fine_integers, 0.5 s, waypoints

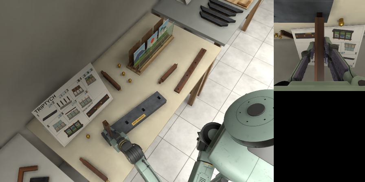R 694 248 125, 85 -19 -49, 22 97 0, 21. Base. Camera 271 558 1360, 32 -42 -85, -80 -60 0
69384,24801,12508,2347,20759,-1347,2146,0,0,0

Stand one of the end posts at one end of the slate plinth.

69385,24809,11182,2359,20758,-1342,1072,1,7,2
